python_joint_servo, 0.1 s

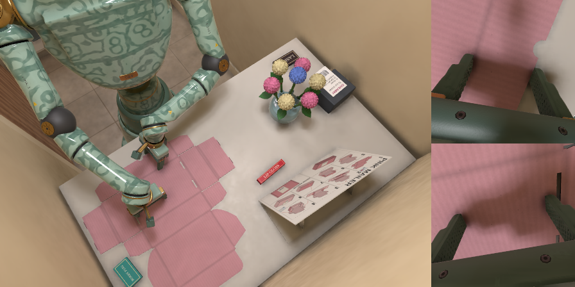R joints 55 0 -64 38 73 -88 45, 528 -77 15, 1 0 -100, 27 -96 0, 100. L joints 33 12 -68 89 58 -89 21, 370 -22 16, 14 -24 -96, -94 -35 -4, 72. Torso joints 439. Base. Camera 797 80 1148, -34 11 -94, 34 94 -1
right.servo_j([0.961, 0.003, -1.109, 0.670, 1.271, -1.540, 0.794])
right.gripper.move(0.100)
left.servo_j([0.583, 0.217, -1.186, 1.562, 1.004, -1.545, 0.363])
left.gripper.move(0.072)
torso.move(0.439)
base.move(0.000, 0.000, 0.000)

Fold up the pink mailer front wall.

right.servo_j([0.956, -0.017, -1.115, 0.612, 1.261, -1.499, 0.748])
left.servo_j([0.574, 0.261, -1.184, 1.577, 0.964, -1.413, 0.250])
left.gripper.move(0.070)
